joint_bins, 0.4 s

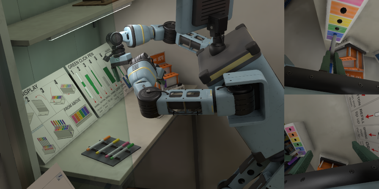R joints -37 141 71 71 120 -99 -31, 565 -288 144, -21 11 -97, 86 -46 -24, 110. L joints 116 -3 -76 83 -69 67 144, 385 -217 137, -35 -61 -71, 88 -48 -1, 10. Torso joints 374. Base. Camera 243 1628 824, 12 -92 -37, -99 -9 -10

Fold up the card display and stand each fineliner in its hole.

128 128 128 128 128 128 128 255 121 129 123 130 123 123 125 17 128 128 128 128
